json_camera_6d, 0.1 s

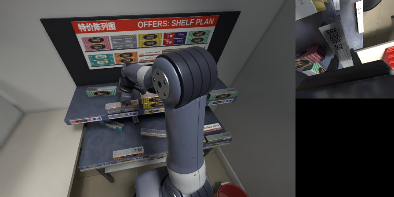R -142 38 668, -31 71 63, 17 69 -70, 37. Base. Head -10 46. Camera 840, 0 -70 -72
{"arm": {"position": [-0.142, 0.038, 0.668], "rotation": [0.936, 0.109, 0.334, 0.169, 0.695, -0.699], "gripper": 0.037}, "base": [0.000, 0.000, 0.000], "head": [-0.170, 0.799]}

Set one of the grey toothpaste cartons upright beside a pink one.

{"arm": {"position": [-0.148, 0.035, 0.679], "rotation": [0.929, 0.120, 0.349, 0.169, 0.703, -0.691], "gripper": 0.000}, "base": [0.000, 0.000, 0.000], "head": [-0.170, 0.799]}
